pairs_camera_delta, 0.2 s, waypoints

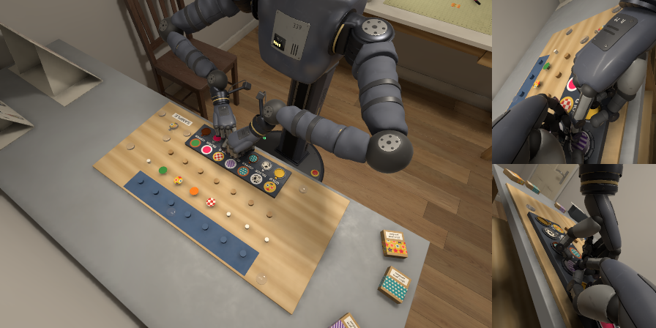R -52 -80 952, 7 81 58, 19 56 -80, 0, tips 33 78 94, 29 112 120, 5 41 64, -10 37 58, -22 37 55. L -25 -39 905, -1 54 84, 98 -15 11, 20, tips 17 -23 106, 17 -72 108, 6 -44 74, -10 -40 66, -21 -39 60. Base. Camera 1582, 1 -54 -84

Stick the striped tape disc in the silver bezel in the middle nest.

R: position x=-1 y=+3 z=+5 rotation rx=+1.5 ry=-0.3 rz=+0.6 thumb thumb_x=+0 thumb_y=+0 thumb_z=+0 index index_x=-2 index_y=-12 index_z=+4 middle middle_x=+0 middle_y=+0 middle_z=+1 ring ring_x=+0 ring_y=+0 ring_z=+1 little little_x=+1 little_y=+0 little_z=+1 | L: position x=+1 y=-1 z=-1 rotation rx=+0.1 ry=+0.1 rz=-0.1 grip=+2 thumb thumb_x=+1 thumb_y=+2 thumb_z=-1 index index_x=+0 index_y=+0 index_z=+0 middle middle_x=+0 middle_y=+0 middle_z=+0 ring ring_x=+0 ring_y=+0 ring_z=+0 little little_x=+0 little_y=+0 little_z=+0 | base forward=+0 left=+0 turn_left=+0.0
